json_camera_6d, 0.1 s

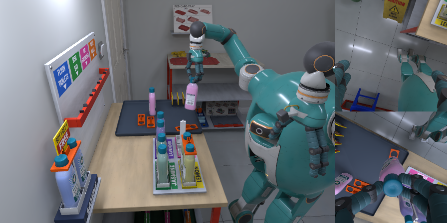R 127 -163 1126, -4 89 45, 54 40 -74, 20, tips 0 -19 144, 12 19 146, -12 18 146. L 319 100 574, 0 88 47, -31 -45 84, 126, tips 0 75 145, 12 -74 147, -12 -74 147. Base. Camera 676, 0 -88 -47
{"right": {"position": [0.127, -0.163, 1.126], "rotation": [0.841, -0.216, 0.497, 0.540, 0.398, -0.742], "gripper": 0.020, "thumb": [0.000, -0.019, 0.144], "index": [0.012, 0.019, 0.146], "middle": [-0.012, 0.018, 0.146]}, "left": {"position": [0.319, 0.100, 0.574], "rotation": [-0.952, 0.144, -0.270, -0.306, -0.452, 0.838], "gripper": 0.126, "thumb": [0.000, 0.075, 0.145], "index": [0.012, -0.074, 0.147], "middle": [-0.012, -0.074, 0.147]}, "base": [0.000, 0.000, 0.000]}

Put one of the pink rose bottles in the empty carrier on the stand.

{"right": {"position": [0.122, -0.163, 1.071], "rotation": [0.951, -0.060, 0.304, 0.301, 0.408, -0.862], "gripper": 0.005, "thumb": [0.000, 0.006, 0.132], "index": [0.012, -0.002, 0.138], "middle": [-0.012, -0.001, 0.138]}, "left": {"position": [0.319, 0.100, 0.574], "rotation": [-0.952, 0.145, -0.270, -0.306, -0.453, 0.837], "gripper": 0.126, "thumb": [0.000, 0.075, 0.145], "index": [0.012, -0.074, 0.147], "middle": [-0.012, -0.074, 0.147]}, "base": [0.000, 0.000, 0.000]}
